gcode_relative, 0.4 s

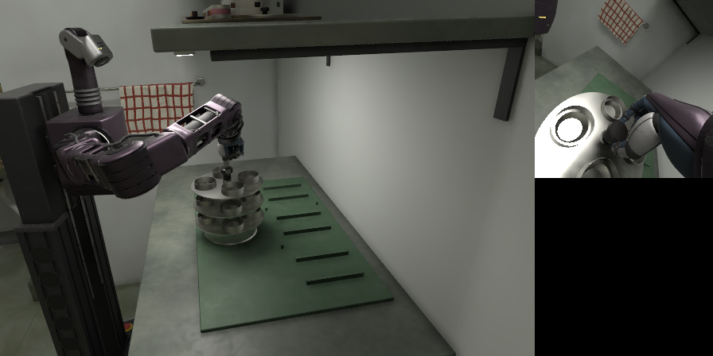R 418 -93 1062, 0 0 -100, 2 100 0, 18, tips 9 17 104, 16 57 106, 6 37 59, -8 34 53, -18 34 47. Base. Camera 499 -1017 1424, 3 92 -39, 100 -4 -3

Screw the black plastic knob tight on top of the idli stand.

G91 G1 X0.0 Y0.0 Z0.0 A0.0 B0.0 C0.0 S23.5
M100 (thumb) -2.7 -16.2 2.2
M100 (index) -1.8 15.7 2.6
